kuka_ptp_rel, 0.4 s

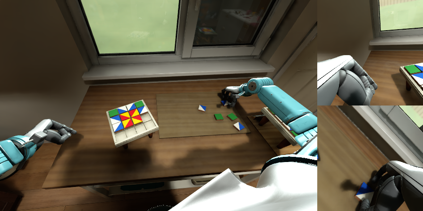R joints -2 58 18 78 59 -53 -1, 423 -635 806, -2 1 -100, 94 -33 -2, 27, tips 16 18 107, 16 76 108, 6 44 74. L joints 80 57 -89 126 30 -53 108, 503 127 938, 13 -54 -83, -98 -18 -4, 0, tips 21 -44 80, 18 -47 124, 6 -43 74. Torso joints 283. Base. Head -28 47. Camera 148 -37 1338, 60 -32 -73, -47 -88 0

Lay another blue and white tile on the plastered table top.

R: PTP_REL {A1 0.82, A2 -0.86, A3 -1.16, A4 -1.23, A5 -0.41, A6 1.11, A7 -0.70}
R: GRIP(26.2)
R: SET_thumb({thumb_x 0.0, thumb_y 1.5, thumb_z 0.0})
R: SET_index({index_x 0.0, index_y -1.6, index_z 0.0})
L: PTP_REL {A1 0.01, A2 -0.06, A3 0.00, A4 -0.06, A5 0.03, A6 -0.01, A7 -0.02}
